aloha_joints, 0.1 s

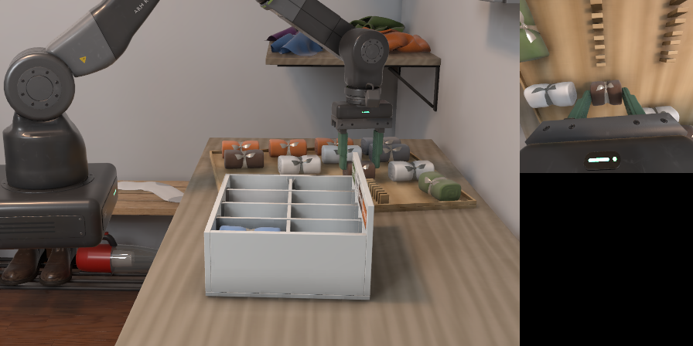R joints -12 55 68 0 57 97, 658 63 50, 0 0 -100, -100 -9 0, 57. Torso joints 425. Base. Camera 363 -1267 419, 7 96 -28, 100 -7 0
[-0.213, 0.958, 1.195, 0.000, 0.991, 1.694, 0.52, 0.425, 0.000, 0.000, 0.000]

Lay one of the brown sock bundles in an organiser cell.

[-0.212, 0.908, 1.180, -0.001, 1.055, 1.693, 0.43, 0.426, 0.000, 0.000, 0.000]
